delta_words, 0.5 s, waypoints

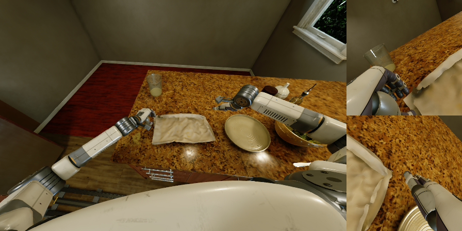R 285 551 381, -1 94 -34, 2 34 94, 29, tips 56 104 74, 26 143 97, 4 153 101, -17 145 97, -40 123 85. L -131 602 425, 29 92 26, -20 32 -92, 31, tips 15 -23 125, 21 -68 126, 4 -69 125, -13 -67 121, -28 -73 109. Base. Head -9 53. Camera 1598, 0 80 60, 100 0 0

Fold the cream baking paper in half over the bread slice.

R right 0 tipaway 0 close 1t500500500i500500500m500500500r500500500 L right 5 down 1 away 7 tipaway 3 ccw 2 tipright 2 close 24t501482496i500512498m500510499r500504500l500508500 B500500500 E499500
